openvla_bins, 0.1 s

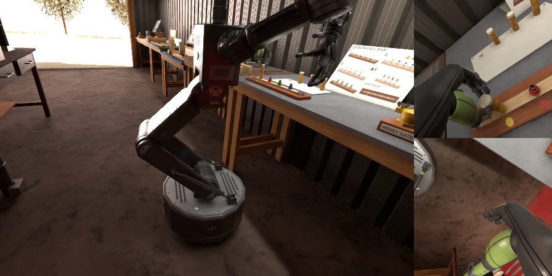R 363 -253 804, -84 53 -10, 51 84 20, 96, tips 15 -12 123, 21 106 124, 4 106 125, -13 107 122, -28 104 102. L 358 -471 1386, 0 90 44, -92 18 -36, 20, tips 15 -30 124, 23 -65 125, 6 -66 125, -10 -42 59, -22 -41 53. Base. Camera 1132, 5 -89 -45

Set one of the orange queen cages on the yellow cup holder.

128 128 128 128 128 128 255 128 128 128 128 128 128 128 128 128 128 128 128 128 128 128 128 129 129 128 128 128 15 128 128 128 128 128 128 128 128 128 128 128 128 128 128 128 128 128 128
